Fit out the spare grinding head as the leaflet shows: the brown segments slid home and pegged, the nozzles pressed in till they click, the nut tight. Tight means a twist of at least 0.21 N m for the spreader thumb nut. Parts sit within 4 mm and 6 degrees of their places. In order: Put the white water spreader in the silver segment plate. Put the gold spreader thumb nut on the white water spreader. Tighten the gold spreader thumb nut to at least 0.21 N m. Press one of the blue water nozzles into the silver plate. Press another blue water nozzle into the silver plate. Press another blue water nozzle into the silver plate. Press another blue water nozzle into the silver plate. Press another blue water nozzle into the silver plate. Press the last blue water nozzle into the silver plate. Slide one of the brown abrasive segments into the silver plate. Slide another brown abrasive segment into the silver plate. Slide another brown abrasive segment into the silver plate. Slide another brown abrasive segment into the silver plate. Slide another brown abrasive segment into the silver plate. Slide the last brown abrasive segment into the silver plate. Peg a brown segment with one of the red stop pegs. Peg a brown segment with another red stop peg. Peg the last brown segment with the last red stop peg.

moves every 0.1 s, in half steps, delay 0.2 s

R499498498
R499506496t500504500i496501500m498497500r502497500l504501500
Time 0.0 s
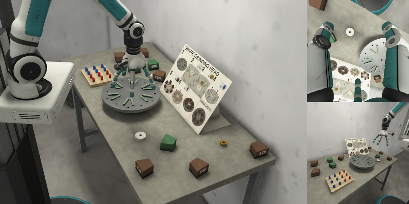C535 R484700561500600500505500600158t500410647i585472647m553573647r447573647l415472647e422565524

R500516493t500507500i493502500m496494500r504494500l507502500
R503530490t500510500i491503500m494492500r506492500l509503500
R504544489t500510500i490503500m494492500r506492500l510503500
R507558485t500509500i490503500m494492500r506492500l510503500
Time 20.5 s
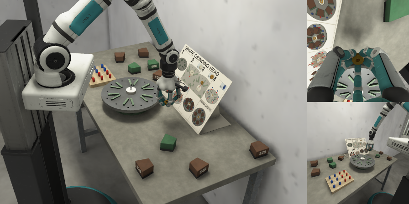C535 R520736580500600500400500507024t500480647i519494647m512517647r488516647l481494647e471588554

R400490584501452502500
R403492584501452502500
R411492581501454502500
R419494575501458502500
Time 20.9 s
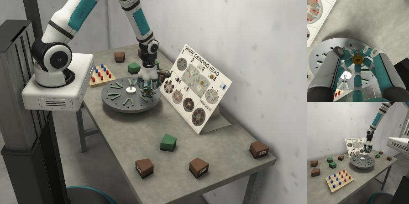C535 R498734598501600500405500470024t500480647i519494647m512517647r488516647l481494647e460583564

R433498564501464502500
R446502555501472502500
R461508539501480502500i488505493m490489493l514503493
R477514522501488502500
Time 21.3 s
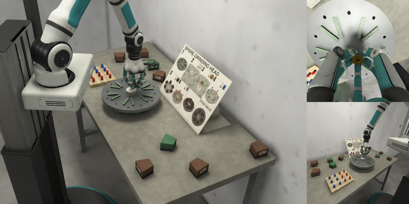C535 R482734613500600499418500443024t500480647i519494647m512517647r488516647l481494647e450583573

R490514510
hold
hold
hold
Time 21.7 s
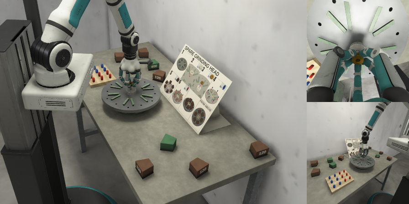C535 R477737618500600500422500437025t500480647i519495646m511517647r488516647l481494647e448585577

R499500498
R499506498
R499508498502498499500
R499508498
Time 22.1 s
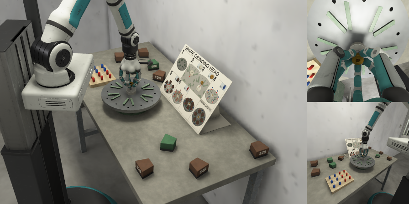C535 R477737618500600500422500437025t500480647i519495646m511517647r488516647l481494647e448585577

R499506498500500500500i488503493m491488493r510489493l514504493
R499506498
R499506498
R498508497
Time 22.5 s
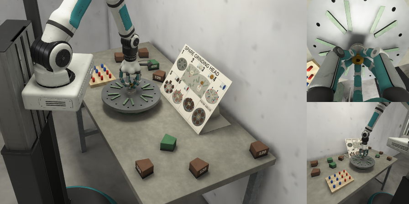C535 R477739618500600500423500437025t500480647i519494646m512517647r488516647l481494647e449587579

R498508497
R499506498
R499504498
R499498498
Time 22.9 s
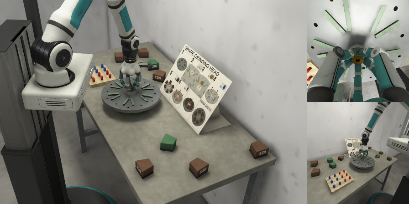C535 R477741618500600500423500437024t500480647i519494646m512517647r488516647l481494647e450588580

hold
hold
hold
hold
hold
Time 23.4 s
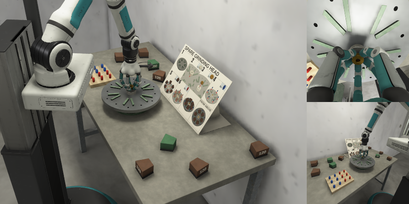C535 R477741618500600500423500437024t500480647i519494646m512517647r488516647l481494647e450588580

R499498498500544500500
R499498498500588500500t499510496i489505494r509489493
R499498498500604500500
R499498498499606498500
R499498498499606498500
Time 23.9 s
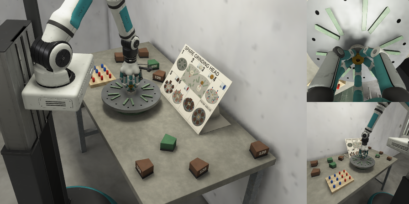C535 R477741618500600500401500483024t500480647i519494646m512517647r489517647l481494647e450588580

R496498498500606500500
R498498497500606500500
R499498498500606500500
R497498500500606500500
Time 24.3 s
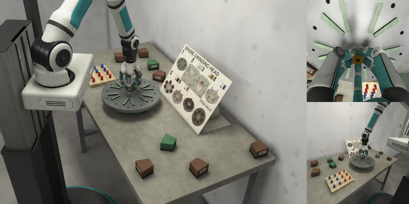C535 R477741618500600500419500559024t500480647i519494646m512517647r489517647l481494647e450588580

R499498498500606500500
R499498498500606500500t499510495r508488493l514502494
R497498500500606500500
R499498498501606502500
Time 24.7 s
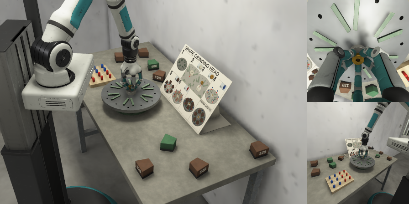C535 R477741618500600500485500599024t500480647i519494646m512517647r489517647l481494647e450588580

R499500498501604502500
R499500498500604500500
R499498498498606501500
R499498498500606500500
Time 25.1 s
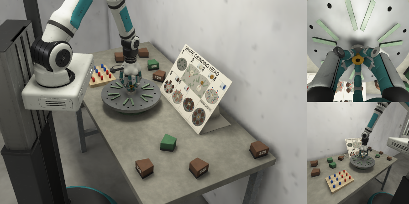C535 R477741618499600500551500586024t500480647i519494646m512516647r488516647l481494647e450588580

R499500498500606500500
R499498498500606500500
R499498498500606500500
R499500498500606500500
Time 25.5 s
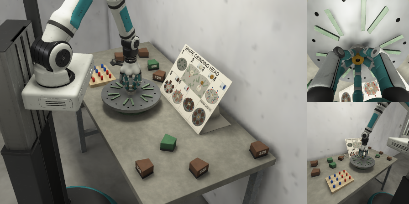C535 R477742618499600500597501524024t500480647i519494646m512517647r488516647l481494647e450588580

R499498498500606500500
R499498498502606499500
R499500498502606499500
R499498498500606500500
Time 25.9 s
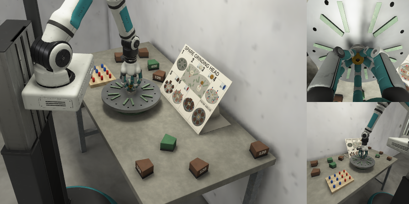C535 R477742618499600500579501439024t500480647i519494646m512516647r488516647l481494647e450588580

R499498498500606500500
R499500498500606500500
R499498498500604500500t499510495i490505495l515503493
R499498498500604500500
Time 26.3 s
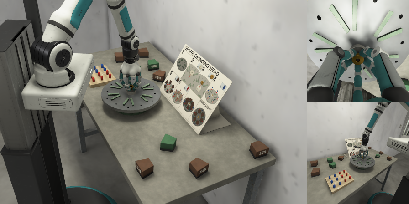C535 R477742618500600500522501402024t500480647i519494646m512517647r488516647l481494647e450588580

R499500498500578500500
R499498498500536500500
hold
hold
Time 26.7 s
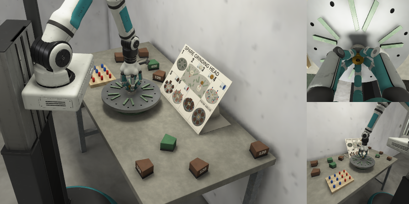C535 R477742618500600501460500409024t500480647i519494646m512517647r488516647l481494647e450588580

Rt499507496i493503496m493492495r506492495l510502495
Rt500502499i498501499m498498499r502498499l503501499
Rt500499500i501500500m500501500r500501500l499500500
hold
R499500498499498498500t500499500i501500500m500501500r499500500l499499500
R498500497499490498500t500499500r499500500
R498498497500456500500t500497500i503499500m502502500r498502500l497499500
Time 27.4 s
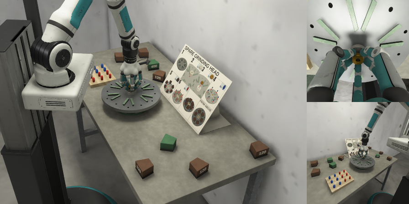C535 R477742618500600500459500409028t500478647i521494647m513518648r488518647l479494648e450588580

R499498498500418500500t500493499i506498500m504505499r496506499l493498499
R499498498502400499500t500492499i508497500m505506499r496506499l493498499
R499498498502396499500t500495499i505498500m503504499
R498498497500396500500
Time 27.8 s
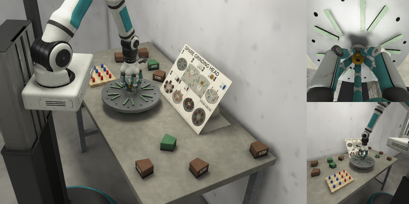C535 R477742618500600500500500400036t500474647i524493647m515521647r485521647l476492647e450588580

R499498498500396500500
R499498498500396500500
R499498498500396500500
R499498498500396500500
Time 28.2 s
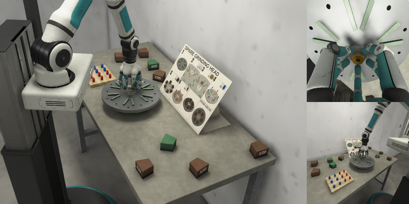C535 R477742618500600500563500422043t500470646i528491647m517524647r483524646l472491647e450588580

R499498498500396500500
R499498498500396500500
R499498498500396500500
R499498498500396500500
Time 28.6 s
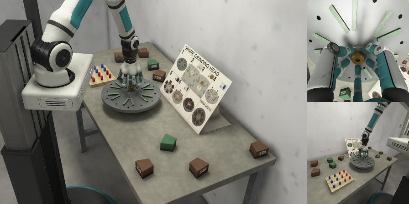C535 R477742618500600500599500489043t500470646i528491647m517524647r483524646l472491647e450588580

R498498497500396500500
R499498498500396500500
R499498498500396500500
R499498498500396500500
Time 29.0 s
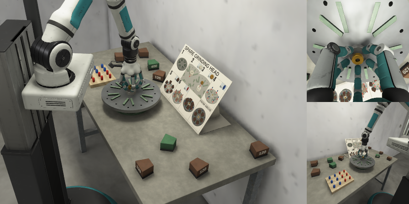C535 R477742618499600500578500562043t500470646i528491647m517524647r483524646l472491647e450588580

R499498498500396500500
R499498498500398500500
R499500498500398500500
R499498498502396499500
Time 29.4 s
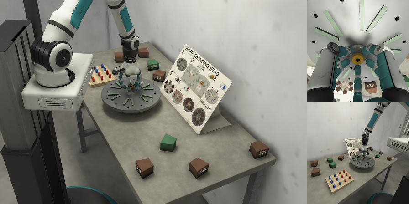C535 R477742618499600500512501599043t500470646i528491647m517524647r483524646l472491647e450588580

R499498498502396499500
R498498497500396500500
R496498498500396500500
R497498500500396500500
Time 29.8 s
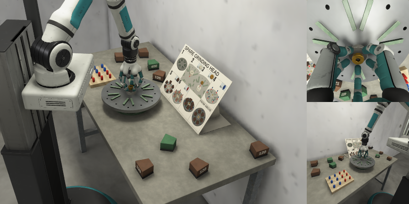C535 R477742618500600500439500579043t500470646i528491647m517524647r483524646l472491647e450588580

R499498498500396500500
R499498498500396500500
R499498498502396499500
R499498498502396499500
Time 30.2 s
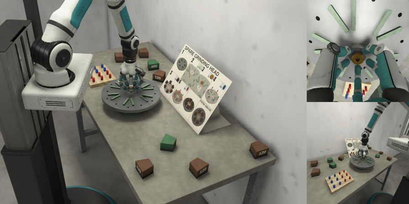C535 R477742618500600499401500513043t500470646i528491647m517524647r483524646l472491647e450588580

R498498497500410500500
R498498497500448500500
hold
hold
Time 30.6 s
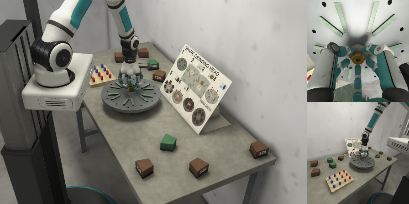C535 R477742618500600500418500442043t500470646i528491647m517524647r483524646l472491647e450588580

Ri499500500l501500500
Rt500503500i496501500m498497500r502497500l505501500
Rt500507500i492502500m496494500r504494500l508502500
Rt500510500i490503500m494491500r506492500l510503500
Rt500511500m494491500r507491500l506502499
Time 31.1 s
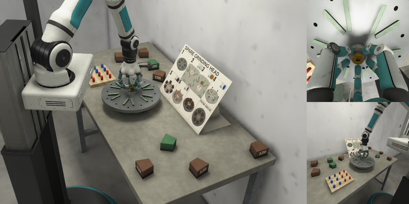C535 R477742618500600500423500437042t500471646i527491647m517524647r483524646l473491647e450588580

Rt500504501i494502500m497496500r503496500l506502500
Rt500501499i498501499r501499499l502501499
R499500498t500504497i493502496m496494496r503495496l507502497
Rt500508495i489504493m493490493r506491494l511504493
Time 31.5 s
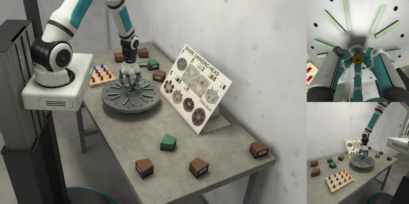C535 R477741618500600500423500437027t500479648i520493648m513517648r488517648l480493648e450588580

Rt500510495i486505492m491488492r508489493l514504492
Ri487504493r508490494l513504493
R499498498500532500500t500508496i488503494m492490494r507491495l512503494
R499498498500574500500t500506498i491502496m494492496r506494497l509502496
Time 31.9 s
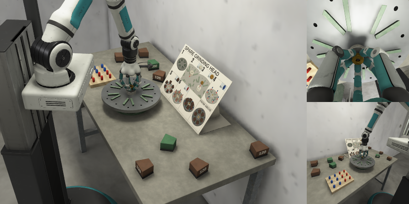C535 R477742618500600500423500437025t500479646i519494647m512516647r488516646l481494647e450588580

R499498498500598500500i491503496
R499498498500604500500t500507497i490504495m493491494r506492495l511502495
R499498498500606500500t500509496i488505494m491490493r507490494l513503494
R499498498500606500500t500509495i487505493l513503493
